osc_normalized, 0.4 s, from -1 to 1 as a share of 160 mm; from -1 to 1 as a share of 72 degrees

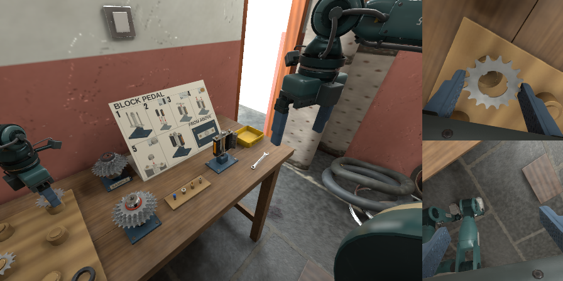R 335 -344 304, 0 0 -100, 0 -100 0, 110. L 625 250 73, 1 0 -100, -82 -57 -1, 66. Base. Camera 110 -37 509, 75 -34 -56, -41 -91 0

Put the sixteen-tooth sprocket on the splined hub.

[0.000, 0.000, 0.000, 0.000, 0.000, 0.000, -1.00, -0.151, -0.240, 0.187, 0.002, 0.003, 0.207, -0.01, 0.000, 0.000, 0.000]
